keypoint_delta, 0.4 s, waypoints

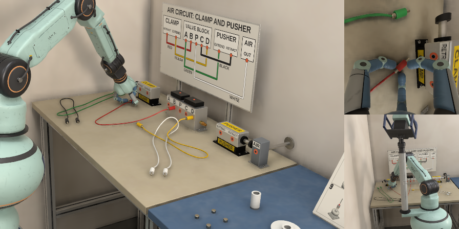R -150 661 1992, 27 80 53, 95 -30 -4, 27, tips 0 -21 132, 18 10 133, -18 11 132. Base. Camera 671, 2 34 94, 100 -4 0

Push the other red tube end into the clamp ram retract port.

R501503500514495500485504502t500507500i493496500m507495500 B500500500
